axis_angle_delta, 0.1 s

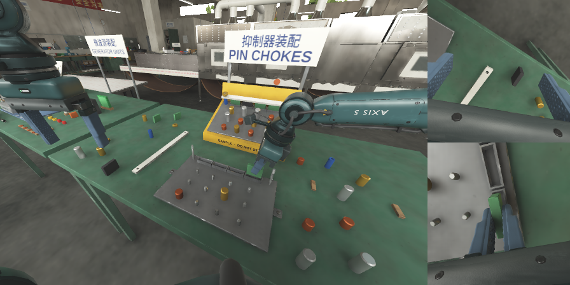R 449 -89 910, 8 24 -97, 94 -33 0, 11. L 340 327 1060, 0 0 -100, 0 100 0, 110. Base. Head 6 34. Camera 117 9 1226, 82 8 -57, 10 -99 0

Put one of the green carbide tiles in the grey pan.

right position: 0.1 -0.1 -0.1; rotation: -0.34 -0.93 0.12 0.1; gripper: 0.0
left position: 0.0 0.0 0.0
base: 0.0 0.0 0.0
head: 0.1 0.0
